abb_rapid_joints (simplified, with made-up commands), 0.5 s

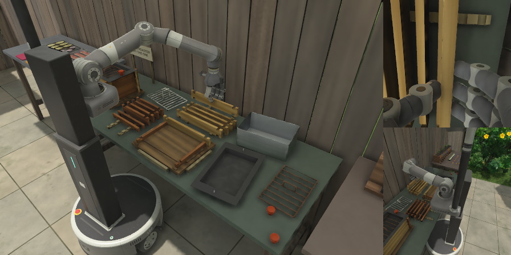R joints 2 75 -66 75 44 85 -88, 601 -395 152, 1 0 -100, 99 -12 1, 9, tips 0 -18 175, 30 15 178, 0 15 178, -30 15 178. Torso joints 825. Base. Camera -643 -1164 1016, 64 49 -59, 58 -81 -4
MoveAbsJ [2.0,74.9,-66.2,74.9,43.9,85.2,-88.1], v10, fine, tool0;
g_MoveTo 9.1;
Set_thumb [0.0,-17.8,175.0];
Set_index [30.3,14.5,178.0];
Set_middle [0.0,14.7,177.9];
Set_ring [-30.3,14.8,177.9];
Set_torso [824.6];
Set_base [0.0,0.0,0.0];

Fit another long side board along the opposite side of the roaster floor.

MoveAbsJ [-2.8,65.8,-67.8,98.2,45.4,78.7,-101.4], v300, fine, tool0;
g_MoveTo 0.0;
Set_thumb [0.0,8.8,162.2];
Set_index [30.3,0.0,171.7];
Set_middle [0.0,0.3,171.6];
Set_ring [-30.3,0.4,171.7];
Set_base [0.1,0.0,0.0];
